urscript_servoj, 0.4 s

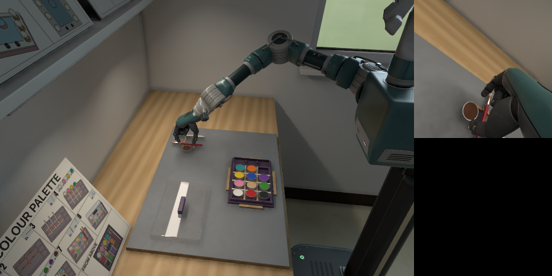R joints 100 36 -125 82 -115 39 -115, 683 -170 68, 0 0 -100, 100 0 0, 29, tips 15 17 124, 15 77 125, 7 44 74, -10 41 66, -21 40 60. Torso joints 631. Base. Camera 475 836 798, 10 -81 -57, -99 -13 1
servoj([1.7382, 0.6305, -2.1769, 1.4241, -2.0011, 0.6813, -2.0156])
rq_move(179)
set_thumb([0.015, 0.017, 0.124])
set_index([0.015, 0.077, 0.125])
set_middle([0.007, 0.044, 0.074])
set_ring([-0.010, 0.041, 0.066])
set_little([-0.021, 0.040, 0.060])
set_torso([0.631])
set_base([0.000, 0.000, 0.0000])

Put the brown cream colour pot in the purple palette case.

servoj([1.7293, 0.6266, -2.1765, 1.4219, -2.0149, 0.6782, -2.0004])
set_thumb([0.015, 0.016, 0.124])
set_base([0.000, 0.000, -0.0001])
